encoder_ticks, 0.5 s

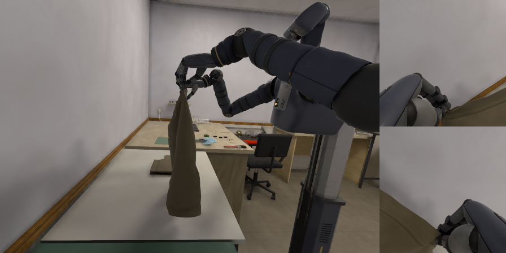R joints 51 36 -32 124 39 -82 45, 556 -117 486, 32 28 -91, 91 18 38, 0, tips 14 44 125, 21 52 126, 3 50 125, -12 47 122, -27 49 110. L joints 67 68 -44 132 58 -63 65, 513 192 549, 37 -38 -85, -91 4 -42, 0, tips 12 -51 120, 22 -55 126, 4 -57 127, -13 -47 122, -28 -49 109. Torso joints 877. Base. Camera 430 800 532, 10 -98 -20, -99 -11 6
2623,2461,1684,3461,2493,1111,2557,0,14,44,125,21,52,126,3,50,125,-12,47,122,-27,49,110,2813,2822,1545,3550,2708,1327,2783,0,12,-51,120,22,-55,126,4,-57,127,-13,-47,122,-28,-49,109,877,0,0,2048

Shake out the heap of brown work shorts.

2718,2437,1660,3441,2472,1045,2534,0,20,80,104,19,28,115,5,40,119,-12,47,122,-27,50,110,2767,2843,1546,3583,2626,1332,2881,0,20,-73,107,20,-33,116,5,-43,120,-13,-47,122,-28,-49,109,877,0,0,2048
